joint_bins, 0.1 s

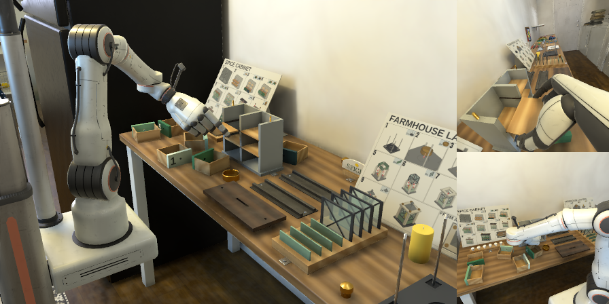R joints -45 7 116 -84 93 152, 559 171 136, 70 -7 -71, -9 -100 1, 71, tips 21 4 177, 22 128 179, 9 64 89, -14 61 79, -31 59 72. Torso joints 363. Base. Camera -219 -1158 694, 48 78 -39, 85 -53 -2

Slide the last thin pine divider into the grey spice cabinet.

128 128 128 128 128 128 105 128 128 128 128 128 128 128 128 128 128 128 128 128 128 128 128 128 128 128
